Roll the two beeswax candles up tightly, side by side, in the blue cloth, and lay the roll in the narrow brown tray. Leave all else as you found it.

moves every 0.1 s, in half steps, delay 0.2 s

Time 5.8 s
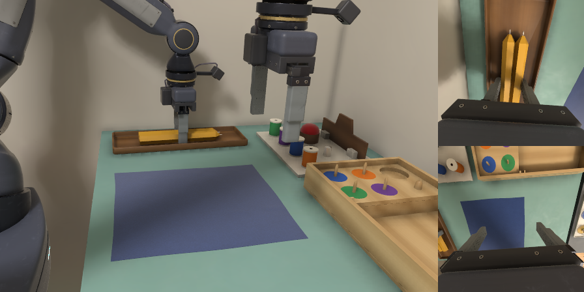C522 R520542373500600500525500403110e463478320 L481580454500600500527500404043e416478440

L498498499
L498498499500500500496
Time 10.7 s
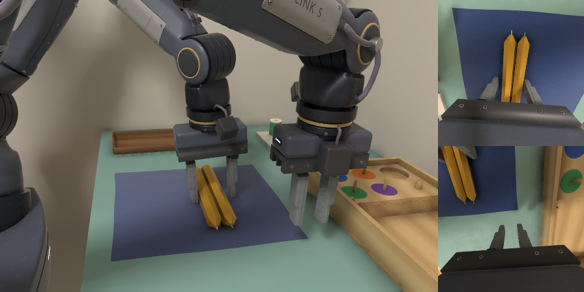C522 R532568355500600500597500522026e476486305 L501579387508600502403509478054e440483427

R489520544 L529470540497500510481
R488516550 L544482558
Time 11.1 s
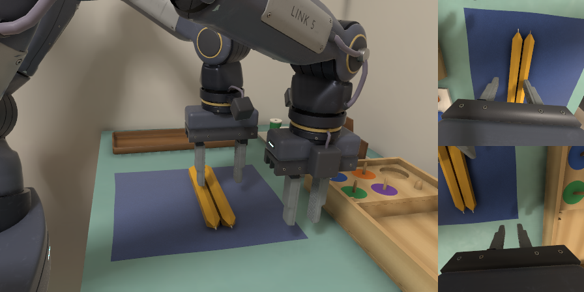C522 R531572361500600500597500522026e478487309 L504573391501600500403501478053e441484429

R487514547 L556520567
R489520539 L544528554
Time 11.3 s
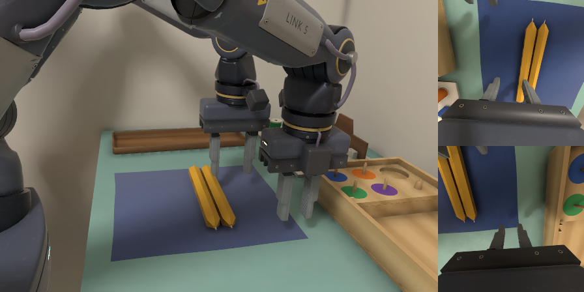C522 R530574366500600500597500522026e479489313 L510572398500600500402500478041e443486430

R492520525 L527528534
R495522511 L512524515
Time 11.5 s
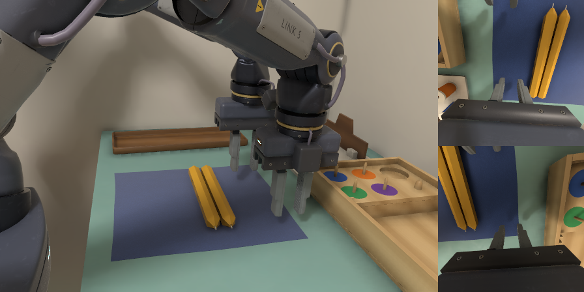C522 R529575372500600500597500523026e480490316 L516574406500600500402500478026e447490433

R496514503500500500500 L503514504
R498508499 L498508499
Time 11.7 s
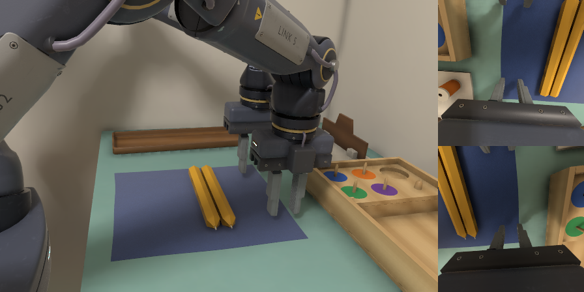C522 R528577374500600500597500522026e480491319 L519577409500600500402500478026e449493434

hold
hold
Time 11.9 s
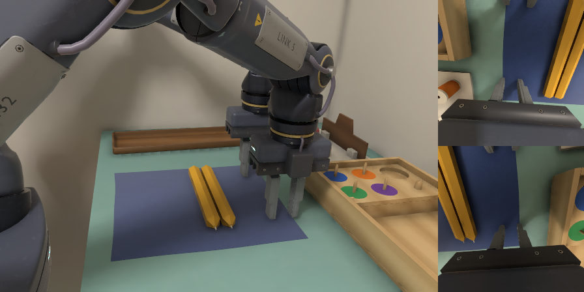C522 R528580375500600500597500522026e481492319 L520579410500600500402500478026e450494434

hold
R498502499 L496500498
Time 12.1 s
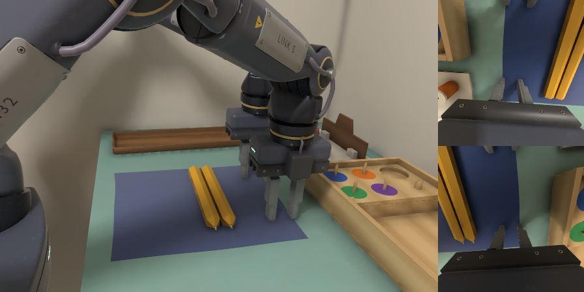C522 R528580375500600500597500522026e481492319 L520580410500600500402500478026e450494434

R498510499 L495508497
R498514499 L493514496
R498514499 L495514497
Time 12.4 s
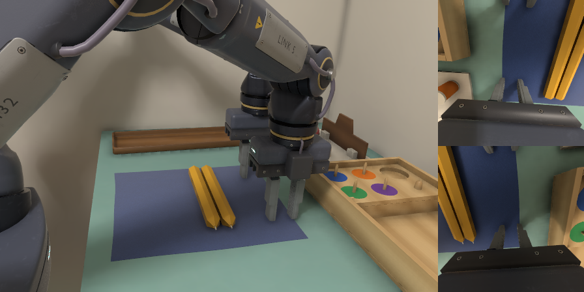C522 R528580375500600500597500523026e481492319 L520580410500600500402500478026e450494434

L496514498
R498510499 L498512499499500502500
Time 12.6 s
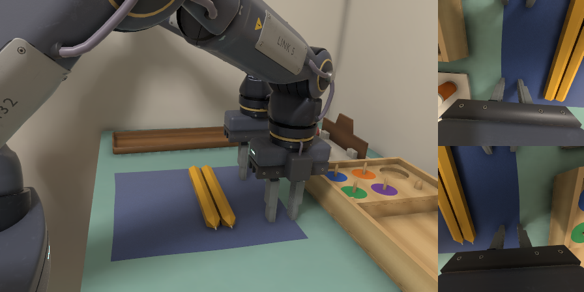C522 R528581375500600500597500523026e481492320 L519581410500600500403500478026e450494434

R496508498500500500493 L496510498499500502493
R495508497 L494508499
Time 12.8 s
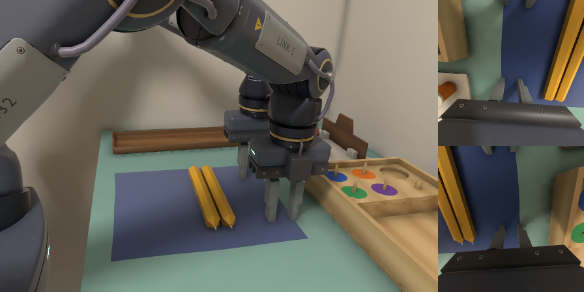C522 R528581375500600500597500523026e481492320 L519581410500600500403500478026e450494434

R493506496 L492508498
R490506497 L490506497500500500504
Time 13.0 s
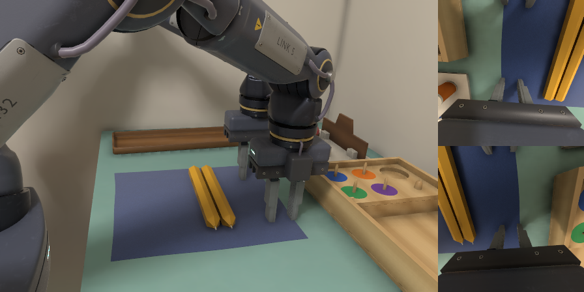C522 R528581375500600500597500523026e481492320 L519581410500600500403500478026e450494434

R490506497 L488506496500500500504
R490506497500500500493 L490506497500500500504
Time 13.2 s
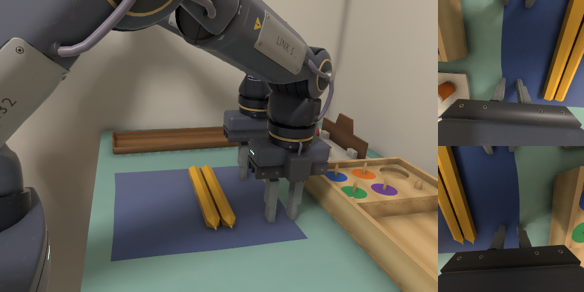C522 R528581375500600500597500523025e481492319 L519581410500600500403500478023e450494434

R490506497 L489506499
R492506498500500500496 L489506499500500500504
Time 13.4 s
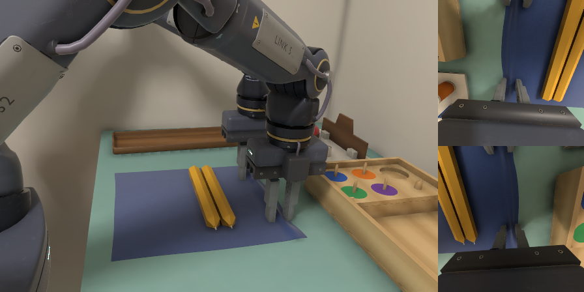C522 R527581375500600500597500522019e481492319 L518581410500600500403500478020e449493435

R490506497 L489506499499500502504
R490506497499500502497 L490506497501500503504
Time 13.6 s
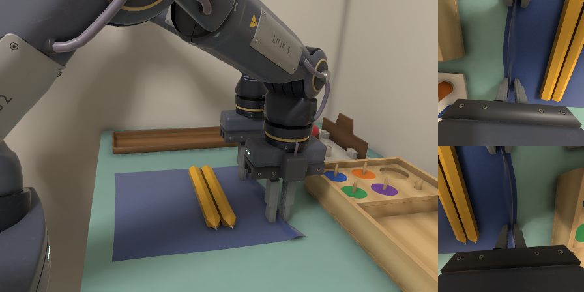C522 R526581375500600500597500522007e480491319 L517581409500600500403500478011e449493435

L492506498502500501504
L494506499500500500504
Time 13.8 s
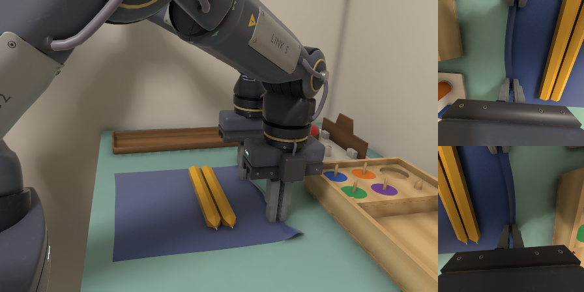C522 R526581375500600500597500522002e480491319 L516581409500600500403500478006e448493435

R495506497 L496506500500500500504
R495506497500500500497 L496506500499500502504
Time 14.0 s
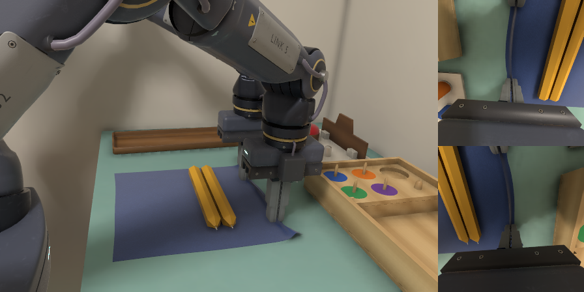C522 R525581374500600500598500522002e480491319 L516581409500600500403500478002e448492435

hold
hold
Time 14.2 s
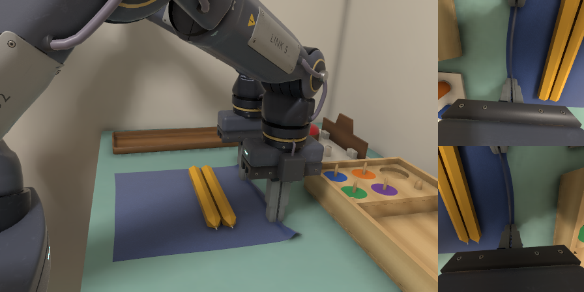C522 R525581374500600500597500522002e480491319 L516581409500600500403500477002e448492435

R490496497499500502504 L490494497502500501500
R482482495 L484480496
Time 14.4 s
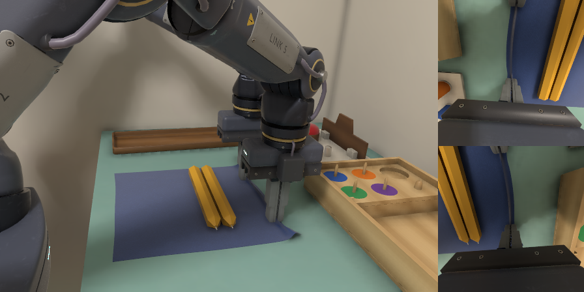C522 R525581374500600500598500522002e480491318 L516581409500600499403500477002e448492435

R472460493 L471460494
R462444492 L462444492
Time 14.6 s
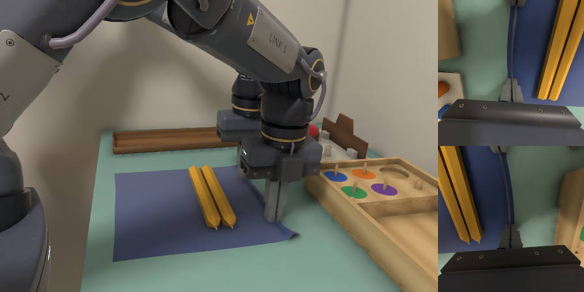C522 R524581374499600500598501522002e480490318 L515580409500600500403500477002e448492435

R450444488 L452444489
R443450484498500499500 L446450486
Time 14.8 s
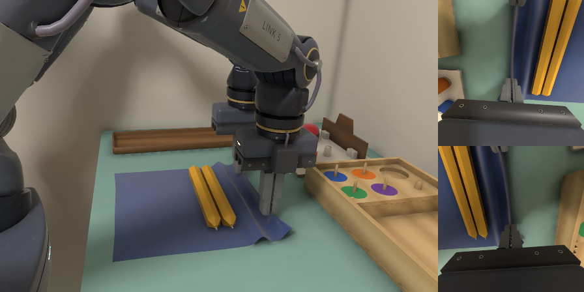C522 R521576374499600500598501522002e478488317 L512576408500600500403500477002e445490435

R436460485 L442460486
R434474484 L440474485
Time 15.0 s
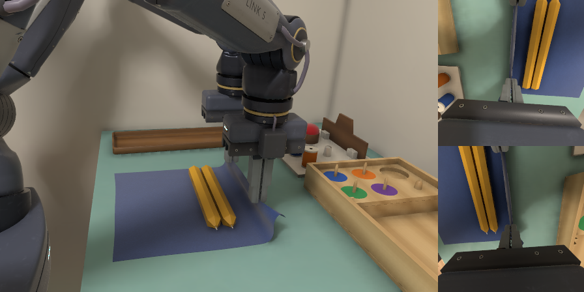C522 R516570372500600500598500522002e474484314 L507570407500600500403500477002e440486435

R436496485 L442496486
R440516485 L444516487
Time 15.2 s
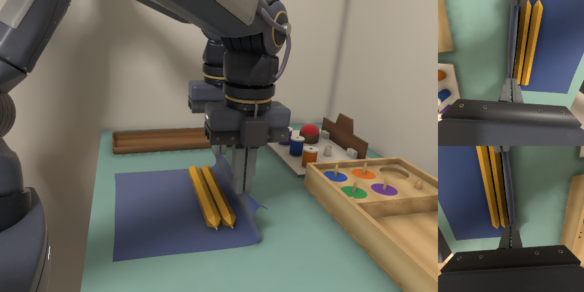C522 R509566371500600500598500522002e469480311 L501566406500600500403500477002e434482435

R452530489 L455530491
R462536492 L464536491
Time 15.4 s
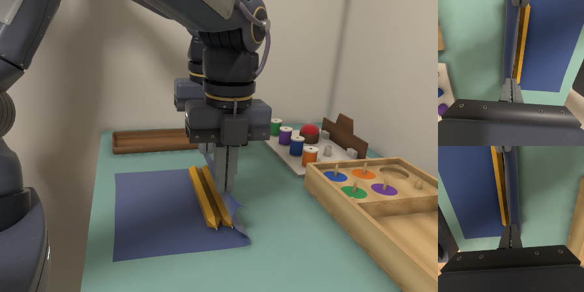C522 R503567369500600499598500522002e465478309 L495567405500600500403500478002e429480435

R476532494 L478532495
R485524495 L486524497
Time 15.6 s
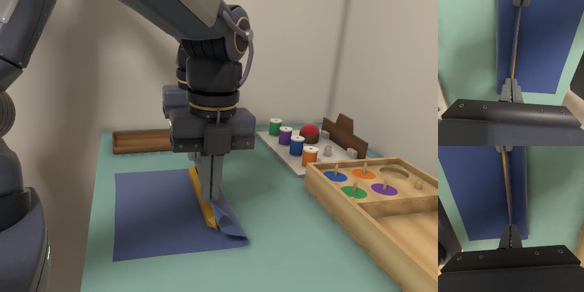C522 R499569368500600499598500522002e464477308 L492569404500600500403500478002e427479435

R490512497 L492512498
hold
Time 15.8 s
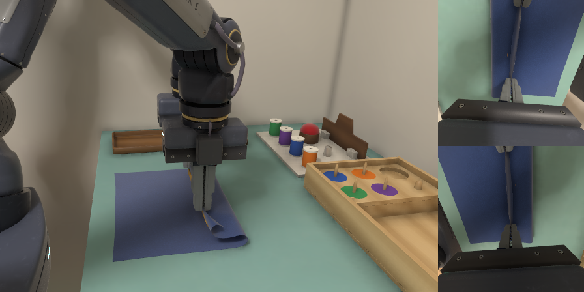C522 R496573368500600499598500522002e464477308 L489573403500600500403500477002e427479435

hold
hold
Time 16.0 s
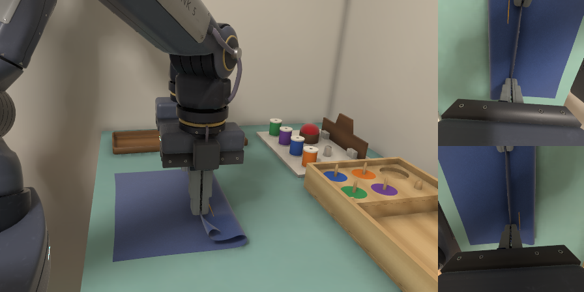C522 R495574368500600499598500522002e464477308 L488574403500600500403500477002e427479435

hold
R498500499500500500514 L498500499500500500514
R496500498 L496500498
hold
R495498497 L494498499
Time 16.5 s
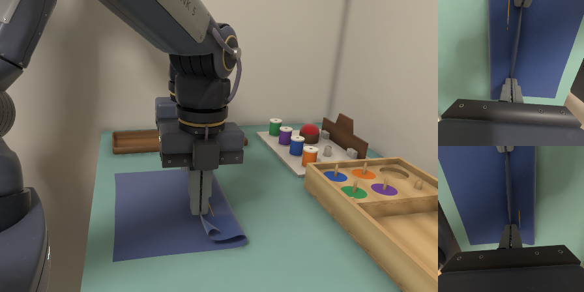C522 R495574368500600499598500522002e464477308 L488574403500600500403500477002e427479435

R488498496 L484498496
R480498494503498499500 L476498494
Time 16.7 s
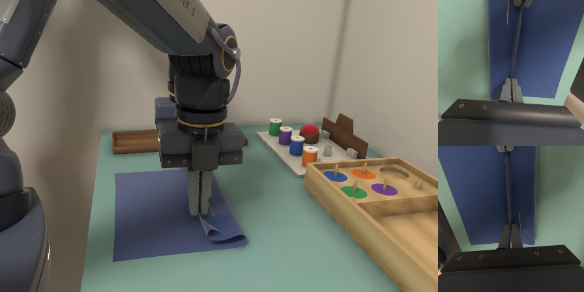C522 R495575368500600499598500522010e464477308 L488575403500600500403500477007e427479435

R478504495 L472504493
R477510493 L475512492
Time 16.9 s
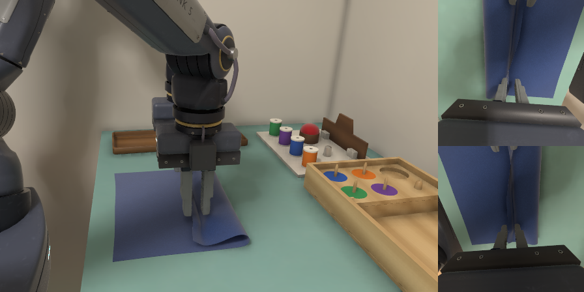C522 R494575367500600499598500522016e463476307 L487575403499600500403500477016e426478435

R480518494 L479518494
R480522494500500500503 L479522494
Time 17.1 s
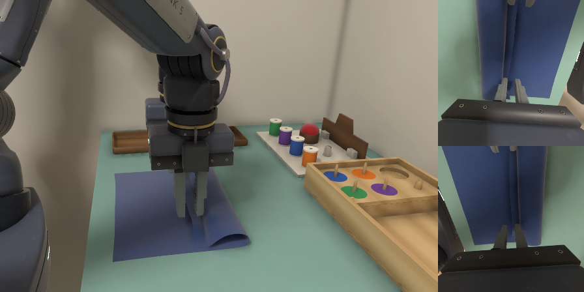C522 R491575367500600500597500523016e462476306 L483575402500600500403500477016e424478435

R466518492 L466516492500500500503
R448508487500500500506 L448508487500500500506
